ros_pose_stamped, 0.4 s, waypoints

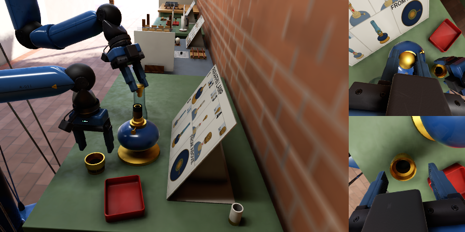R 388 -44 887, 6 4 -100, 100 -6 6, 78. L 499 66 1048, 46 -36 -81, -64 -77 -2, 30. Base. Camera 654 -619 1350, -5 86 -50, 100 9 4
right_pose: {position: {x: 0.3881, y: -0.0444, z: 0.8872}, orientation: {x: 0.728, y: 0.685, z: 0.036, w: 0.005}}
right_gripper: {position: 0.0780}
left_pose: {position: {x: 0.4991, y: 0.0664, z: 1.0479}, orientation: {x: 0.894, y: -0.325, z: 0.292, w: 0.094}}
left_gripper: {position: 0.0296}
base: {forward: 0.0000, left: 0.0000, turn_left: 0.000}

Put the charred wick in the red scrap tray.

right_pose: {position: {x: 0.4331, y: -0.0008, z: 0.9658}, orientation: {x: 0.864, y: 0.466, z: 0.189, w: -0.021}}
right_gripper: {position: 0.0550}
left_pose: {position: {x: 0.5274, y: 0.1562, z: 1.0777}, orientation: {x: 0.854, y: -0.414, z: 0.302, w: 0.093}}
left_gripper: {position: 0.0250}
base: {forward: -0.0001, left: 0.0002, turn_left: 0.000}
